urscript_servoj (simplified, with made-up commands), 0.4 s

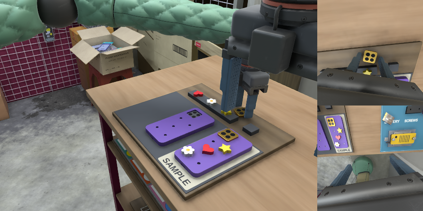R joints -17 134 26 119 128 -73 40, 616 -335 243, 0 0 -100, 0 -100 0, 110. L joints 100 8 -104 66 103 -83 28, 920 -119 32, 0 0 -100, -48 -88 0, 50. Torso joints 540. Camera 352 -451 426, 54 66 -52, 76 -65 -3
right: servoj([-0.2954, 2.3343, 0.4569, 2.0825, 2.2370, -1.2762, 0.7067])
right: rq_move(0)
left: servoj([1.7410, 0.1310, -1.8080, 1.1512, 1.8058, -1.4428, 0.4874])
left: rq_move(140)
set_torso([0.540])

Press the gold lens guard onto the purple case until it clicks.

left: servoj([1.7354, 0.1304, -1.8088, 1.1513, 1.8016, -1.4395, 0.4972])
